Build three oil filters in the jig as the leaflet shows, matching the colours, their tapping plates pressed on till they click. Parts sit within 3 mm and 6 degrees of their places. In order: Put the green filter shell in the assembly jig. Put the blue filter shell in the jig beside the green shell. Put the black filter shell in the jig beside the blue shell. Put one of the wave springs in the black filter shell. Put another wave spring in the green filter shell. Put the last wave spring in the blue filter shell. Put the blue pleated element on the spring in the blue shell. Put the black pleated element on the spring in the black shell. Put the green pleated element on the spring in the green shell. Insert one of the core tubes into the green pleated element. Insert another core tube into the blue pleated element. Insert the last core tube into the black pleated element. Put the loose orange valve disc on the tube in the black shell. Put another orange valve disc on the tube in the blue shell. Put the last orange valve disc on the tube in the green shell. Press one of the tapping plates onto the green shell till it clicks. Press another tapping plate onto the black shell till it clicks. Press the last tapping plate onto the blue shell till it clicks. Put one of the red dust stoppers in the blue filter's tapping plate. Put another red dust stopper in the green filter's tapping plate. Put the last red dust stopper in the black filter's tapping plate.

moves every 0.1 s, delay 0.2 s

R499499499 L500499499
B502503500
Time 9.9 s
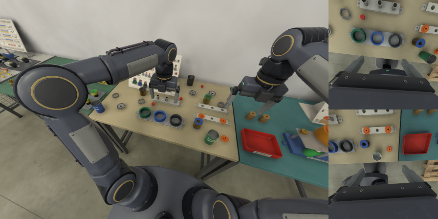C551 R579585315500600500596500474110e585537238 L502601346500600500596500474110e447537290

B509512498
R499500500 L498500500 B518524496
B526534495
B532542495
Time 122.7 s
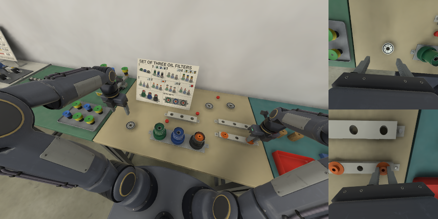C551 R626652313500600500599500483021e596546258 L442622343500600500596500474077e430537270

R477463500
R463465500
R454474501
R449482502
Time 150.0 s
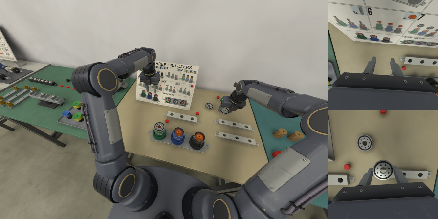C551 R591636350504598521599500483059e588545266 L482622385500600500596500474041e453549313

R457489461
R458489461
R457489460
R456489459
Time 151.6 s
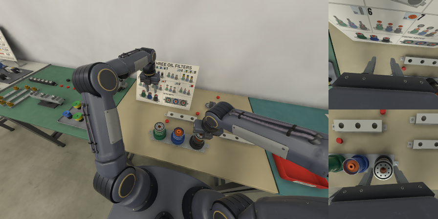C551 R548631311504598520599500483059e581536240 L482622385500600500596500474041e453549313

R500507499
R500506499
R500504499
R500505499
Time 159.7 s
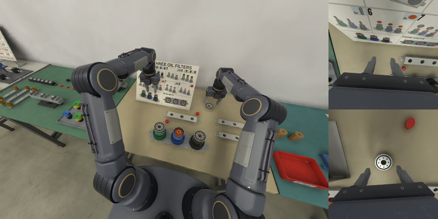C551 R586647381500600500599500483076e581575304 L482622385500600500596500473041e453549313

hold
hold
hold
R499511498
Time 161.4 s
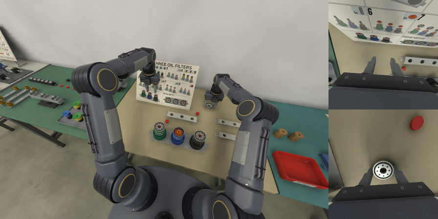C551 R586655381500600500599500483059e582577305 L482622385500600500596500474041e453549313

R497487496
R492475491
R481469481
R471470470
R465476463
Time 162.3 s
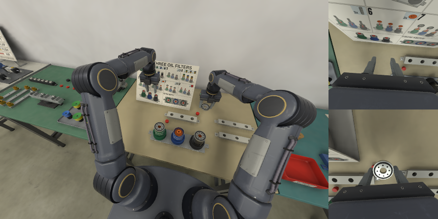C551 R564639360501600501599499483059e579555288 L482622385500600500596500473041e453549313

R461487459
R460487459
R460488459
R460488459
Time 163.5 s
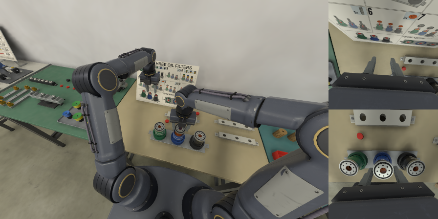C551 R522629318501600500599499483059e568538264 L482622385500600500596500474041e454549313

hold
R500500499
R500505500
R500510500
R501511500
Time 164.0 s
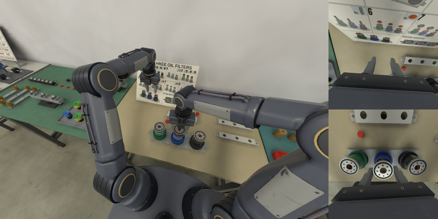C551 R522630318500600500599500483059e568538265 L482622385500600500596500474041e453549313

R501509499
R500507499
R500505498
R500504499
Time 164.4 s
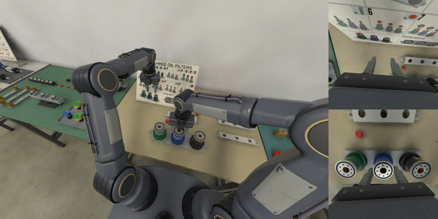C551 R522634319500600500599500483059e567539267 L482622385500600500596500473041e453549313

R500506499
R500507499
hold
R500505498
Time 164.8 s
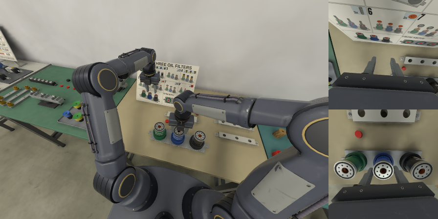C551 R522635319500600500599500483060e567539267 L482622385500600500596500474041e453549313

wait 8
R500502499500500500515
R501500499
R501499499
hold
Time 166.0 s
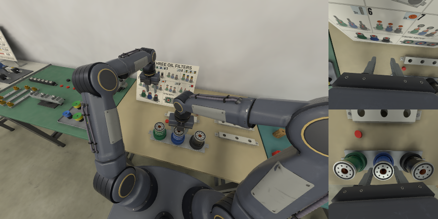C551 R522635319500600500599500483059e567539267 L482622385500600500596500474041e453549313

R500499498
hold
hold
hold
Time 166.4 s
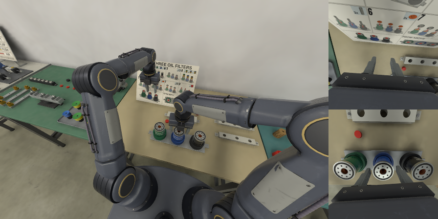C551 R522635318500600500599500483074e567539267 L482622385500600500596500474041e453549313

R501488500
R505476502
R518470508
R533475514500500500492 L502500498
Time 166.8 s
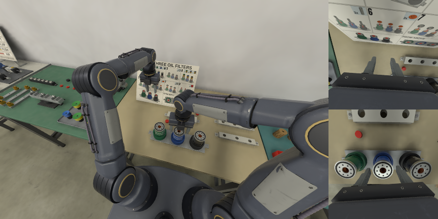C551 R522630319500600501599500483074e568538265 L482622385500600500596500474041e453549313

R544483520 L513503496
R547491521500500500487 L526506493
R549496522 L540509489
R550498522500500500485 L549511486
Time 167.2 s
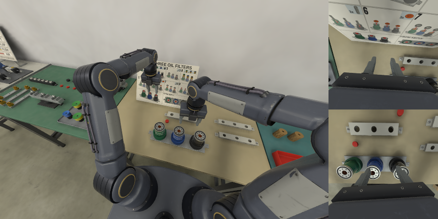C551 R542622328500600500599500483065e575538261 L489624383500600500596500474041e456549314

R549500522 L552512485
R549500522500500500496 L554513484
R549500522 L554514485
R549499522500500499495 L554513485
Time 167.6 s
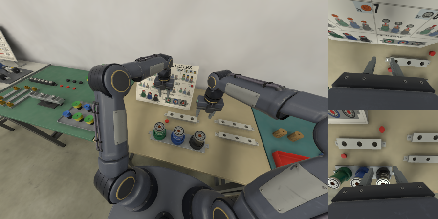C551 R562622337499600500599501483053e579540264 L511630377500600500596500473041e465551315

R548499523 L554513485
R547500522501500499496 L553513485
R548500522 L553513485
R548499522 L552513485
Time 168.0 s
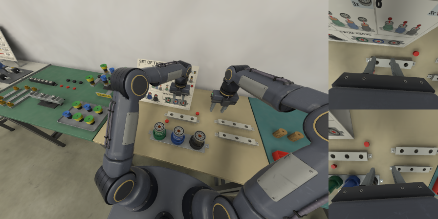C551 R583622347500600500599500483044e584545270 L534636371500600500596500474041e479555316

R549499523500501500500 L553515485
R548499523 L550516486
R547500523 L540517489
R545500521500500499497 L527516492
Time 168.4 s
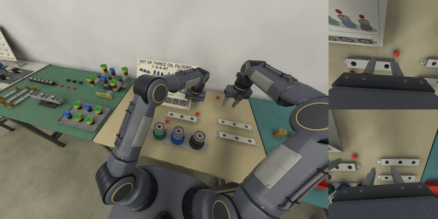C551 R604622357499600500598501483044e589552279 L556642365500600500596500473041e494564317

R537499517 L513510496
R527499513
R514499507501500500500
hold
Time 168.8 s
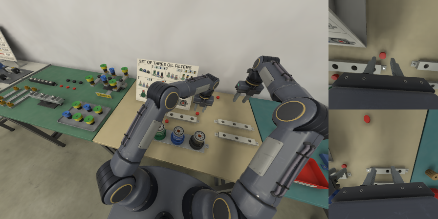C551 R618622363500600500598500483041e593563288 L561646363500600500596500473041e500568317

hold
hold
hold
hold
hold
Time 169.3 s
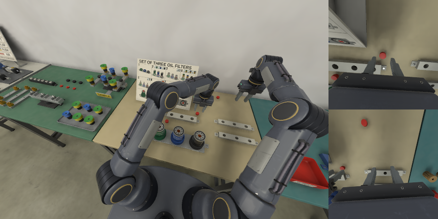C551 R619622364500600500599500483041e593564289 L561646364500600500596500474041e500568317

hold
R498498499
L498499499
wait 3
L499512499
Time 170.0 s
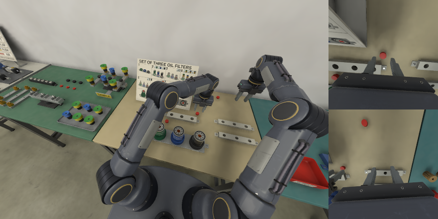C551 R619622364500600500599500483041e593564289 L561646364500600500596500474041e500568317

L498523499
L498523499
L499514499
L499507499
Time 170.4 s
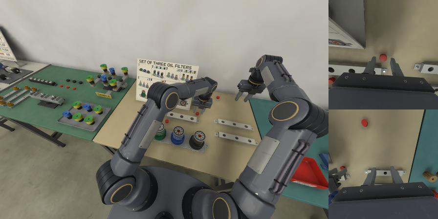C551 R619622364500600500599500483041e593564289 L560654363500600500596500474041e501570318

hold
hold
L499499499500500500471
hold
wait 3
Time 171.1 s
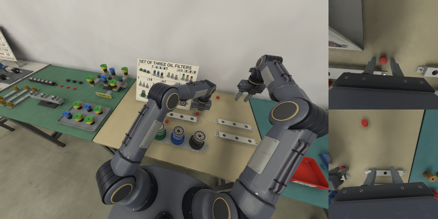C551 R619622364500600500599500483041e593564289 L560655363500600500596500474041e501571318

hold
hold
hold
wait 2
L498497499
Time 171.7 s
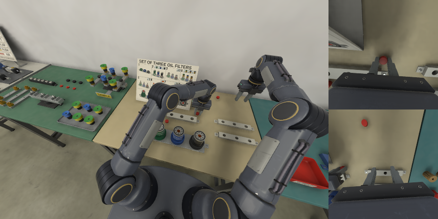C551 R619622364500600500599500483041e593564289 L560655363500600500596500474022e501571318

L496488496
L492478490
R498499499 L483472479
L474472470
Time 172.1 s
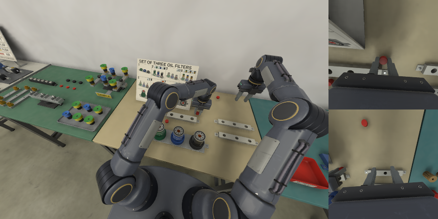C551 R619622364500600500599500483041e593564289 L559651362500600500596500474022e499567316

L468473465
L467475462
L467477461
L466478460
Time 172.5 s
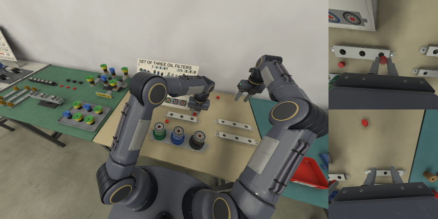C551 R619622364500600500599501483041e593564289 L546639346500600500596500474022e486551308

L466479460
L467479461
L466479460
L468481462
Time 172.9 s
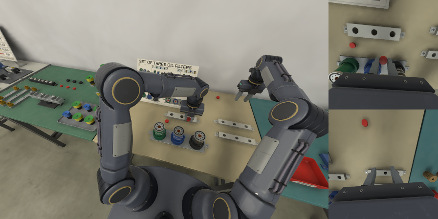C551 R619622364500600500599501483041e593564289 L532630330500600500596500474022e471540296

L473488468
L479494476
L488498487
hold
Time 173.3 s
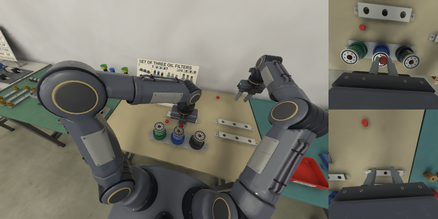C551 R619622364500600500599500483041e594564290 L522626319500600500596500473022e458535287

L499499499500500500500
hold
L500501499
L500507499
L500514499
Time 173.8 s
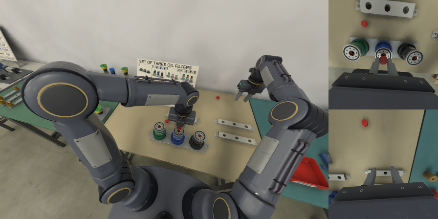C551 R619622364500600500599500483041e593564290 L521626318500600500596500473022e457535286

L500514500
L499510500
L499507499
L499505499
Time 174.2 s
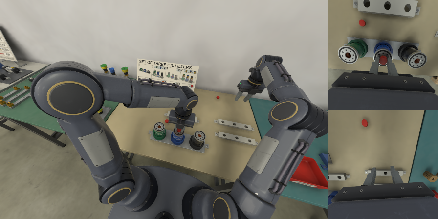C551 R619622364500600500599500483041e593564290 L521631318500600500596500474022e459536288

L500504499
L499503499
hold
hold
L499501499
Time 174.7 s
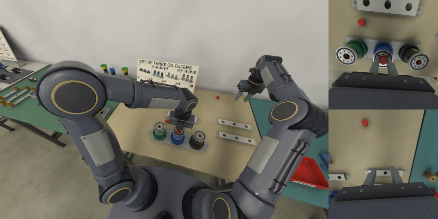C551 R619622364500600500598500483041e593564290 L521632318500600500596500474022e459536288

L499499499500500500514
hold
hold
hold
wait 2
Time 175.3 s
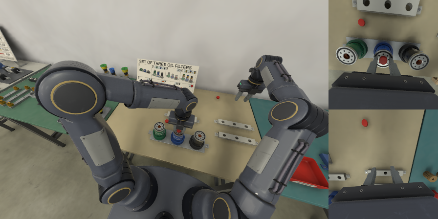C551 R619622364500600500599500483041e593564290 L521632318500600500596500474036e459536288

L500498500
L499489500
L497479503
L491477515
L484482530500500500503
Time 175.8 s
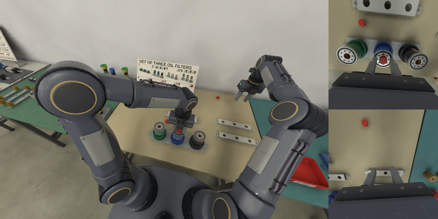C551 R619622364500600500599500483041e593564289 L521629318500600500596500473036e457535287

L479494539
L478507541500500500505
L479518540
L481524536
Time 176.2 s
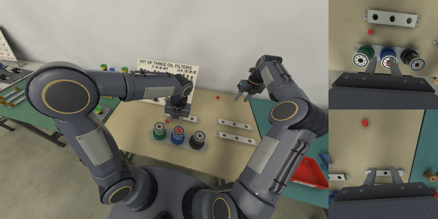C551 R619622364500600500599500483041e594564290 L514625334500600500596500473041e455537290

L484533529
L488539521
L493536511
L497527504
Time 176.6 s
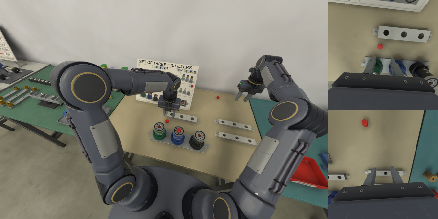C551 R619622364500600500599500483041e594564289 L508636346500600500596500473041e459540299

L499516500
hold
hold
hold
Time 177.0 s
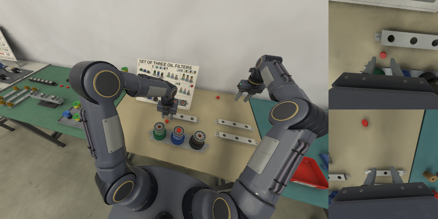C551 R619622364500600500599500483041e593564289 L507646348500600500596500473041e461542302

hold
hold
L500499500
hold
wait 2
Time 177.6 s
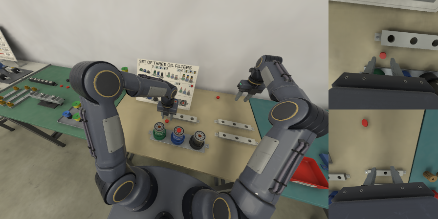C551 R619622364500600500599500483041e593564289 L507646348500600500596500473041e461542302

L499512499
L498523499
L498523499
L499515499
L499507498
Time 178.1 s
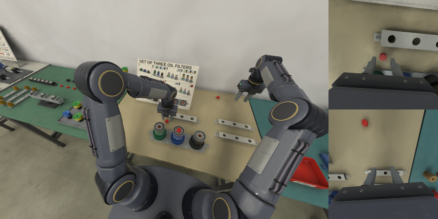C551 R619622364500600500599500483041e593564289 L507653348500600500596500473041e464544305

hold
hold
L500499500500500500472
hold
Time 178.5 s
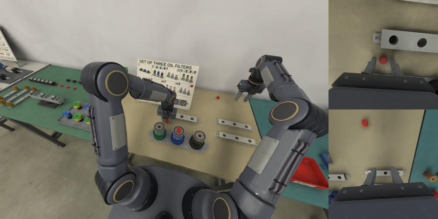C551 R619622364500600500599500483041e593564289 L506655348500600500596500473041e464545306

hold
hold
hold
hold
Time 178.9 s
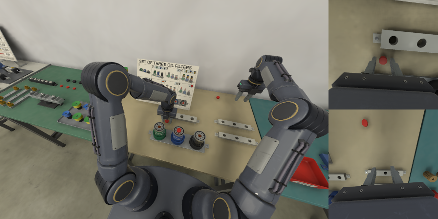C551 R619622364500600500599500483041e593564289 L507655348500600500596500473025e464545306

L499497499
L499487499
L499474498
L498460495
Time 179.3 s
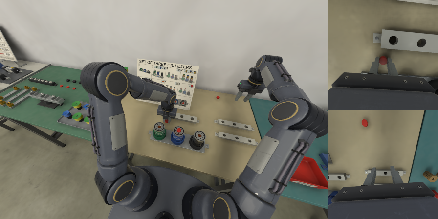C551 R619622364500600500599500483041e593564289 L506653348500600500596500473022e464544305

L496452490
L491452482
L486457474
L482467464
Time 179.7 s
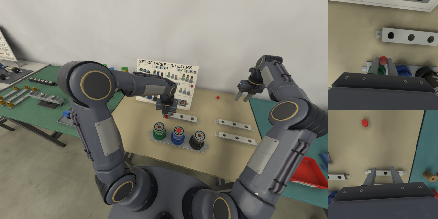C551 R619622364500600500599500483041e593564289 L505635344500600500596500473022e455539295

L479479458
L481491461
L486499472
L492501485
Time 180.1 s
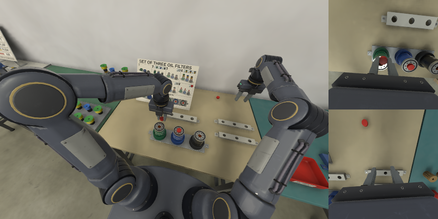C551 R619622364500600500599500483041e594564290 L497625329500600501596500473022e442536281

hold
L500500498
L500500499
L500501499
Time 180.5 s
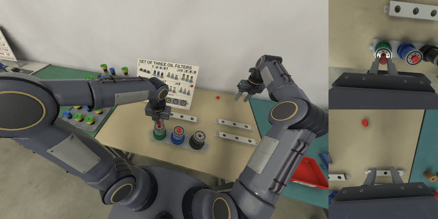C551 R619622364500600500599500483041e594564290 L495625325500600500596500473022e440535279

L499508499
L500515499
L500514500
L500510499
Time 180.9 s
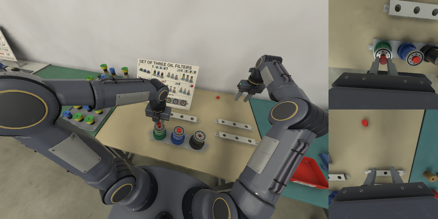C551 R619622364500600500599500483041e594564290 L495628325500600500596500473022e441535280

L499507499
L499505499
L500504499
L500503499
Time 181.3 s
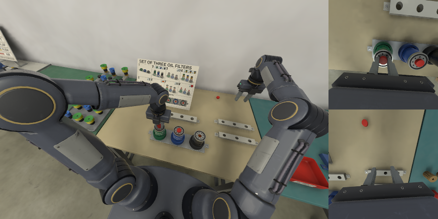C551 R619622364500600500599500483041e594564290 L495632325500600500596500473022e442536281

hold
hold
L500501499
L500500499500500499514
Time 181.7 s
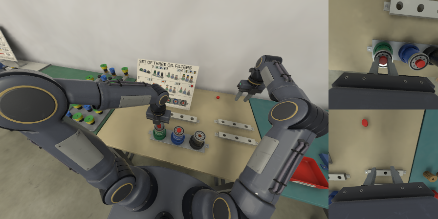C551 R619622364500600500599500483041e594564290 L495632325500600500596500473022e443536282

hold
hold
hold
hold
hold
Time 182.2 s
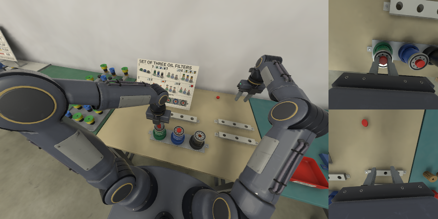C551 R619622364500600500599500483041e594564290 L495632325500600500596500473036e442536281

R499500501 L499497499
R497504510504500499500 L499488499
R494510522508500498500 L496478500
R491517534510500498500 L486469502
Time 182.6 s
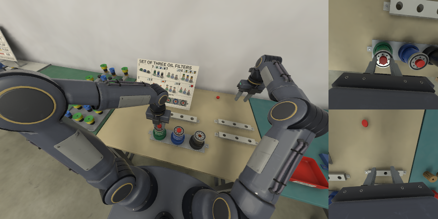C551 R618623366500600502598500483041e593564290 L495631325500600500596500473036e441536281

R489521543512500498500 L474466506500500500540
R488524548513500498500 L463470509500500500540
R488523548514500498500 L457479510500500501540
R488524548514500498500 L453484511500500501540
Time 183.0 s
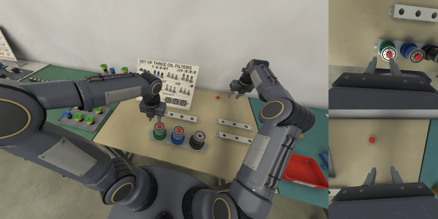C551 R615632383503598518598500483041e591571297 L486618328501600500596499473036e433536273

R490524545513500498500 L454486511500500500540
R492523535512500498500 L462489509500500500540
R495520524510500498500 L472492506500500501533
R498511511506500499500 L486496503
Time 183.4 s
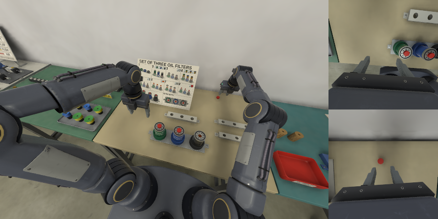C551 R611642401506593535599500483041e589581305 L468612333501600500596499473092e428538266

R499504504503500499500 L494498501
R500499500
hold
R500501498
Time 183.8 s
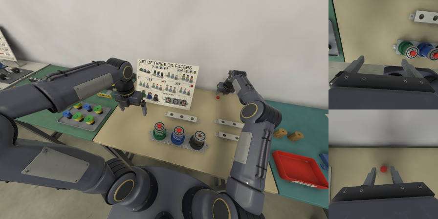C551 R610645405507591540598500483041e588582305 L464611334500600500596500473110e427538265

R500511498
R500521498
R500522498
R500515498
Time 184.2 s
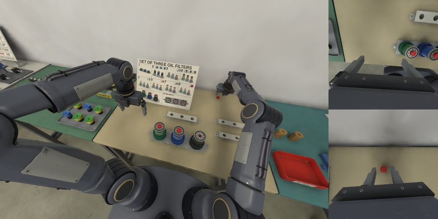C551 R610650404507591540599500483041e589583305 L464611334500600500596500473110e428538266

R500507498
hold
hold
R500499499500500500472
